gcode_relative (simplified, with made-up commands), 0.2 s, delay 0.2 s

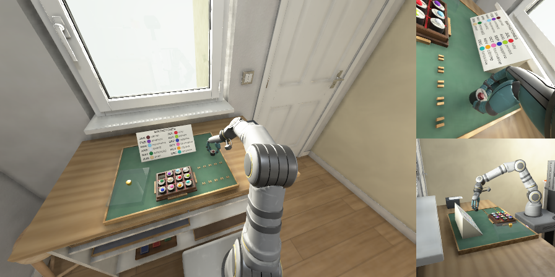R 525 -41 55, 2 2 -100, 70 71 3, 21, tips 13 22 104, 18 57 105, 3 54 105. Base. Camera 22 134 569, 75 -22 -63, -28 -96 0

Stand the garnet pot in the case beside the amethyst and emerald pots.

G91 G1 X-16.0 Y56.8 Z10.5 A0.0 B0.0 C0.0 S6.1
